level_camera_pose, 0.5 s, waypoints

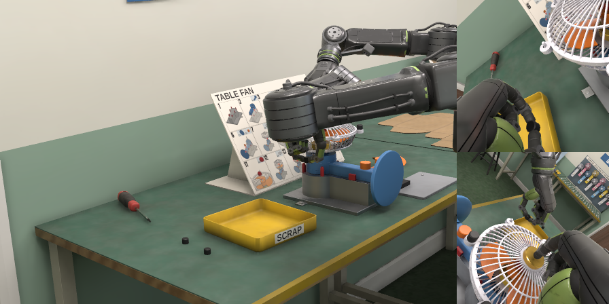R 238 341 1688, -8 98 -16, -41 -18 -89, 55, tips 15 -1 124, 15 95 125, 7 44 74, -10 40 66, -21 40 59. L 160 416 1463, 0 100 1, 78 0 -62, 2, tips 17 -33 106, 18 -57 108, 6 -44 63, -10 -41 57, -21 -41 52. Base. Camera 557, -1 25 97, 100 5 0
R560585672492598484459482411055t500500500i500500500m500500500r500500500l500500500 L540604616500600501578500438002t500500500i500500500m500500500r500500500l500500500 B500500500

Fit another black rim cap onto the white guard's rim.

R560588673495599487459486410040i501482501m500500499r500501499 L554587630501600500600499501000t501488493i503513492m500499499r500497498
